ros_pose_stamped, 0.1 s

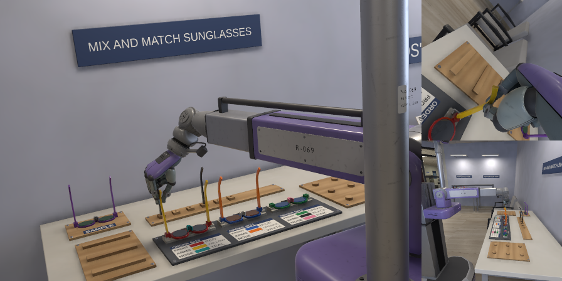R 663 282 124, 15 1 -99, -2 100 1, 0, tips 16 46 120, 17 60 122, 7 33 70, -8 29 64, -17 31 57. Base. Camera -443 560 534, 91 -36 -22, -39 -92 -10
pose: {position: {x: 0.6630, y: 0.2825, z: 0.1235}, orientation: {x: -0.008, y: 0.997, z: 0.005, w: 0.074}}
gripper: {position: 0.0000}
thumb: {thumb_x: 0.0163, thumb_y: 0.0461, thumb_z: 0.1196}
index: {index_x: 0.0168, index_y: 0.0600, index_z: 0.1217}
middle: {middle_x: 0.0065, middle_y: 0.0330, middle_z: 0.0704}
ring: {ring_x: -0.0076, ring_y: 0.0289, ring_z: 0.0641}
little: {little_x: -0.0170, little_y: 0.0309, little_z: 0.0565}
base: {forward: 0.0000, left: 0.0000, turn_left: 0.000}

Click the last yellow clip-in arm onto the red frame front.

pose: {position: {x: 0.6636, y: 0.2826, z: 0.1214}, orientation: {x: -0.009, y: 0.997, z: 0.005, w: 0.075}}
thumb: {thumb_x: 0.0188, thumb_y: 0.0669, thumb_z: 0.1075}
index: {index_x: 0.0202, index_y: 0.0372, index_z: 0.1127}
middle: {middle_x: 0.0065, middle_y: 0.0327, middle_z: 0.0696}
ring: {ring_x: -0.0077, ring_y: 0.0291, ring_z: 0.0631}
little: {little_x: -0.0166, little_y: 0.0310, little_z: 0.0572}
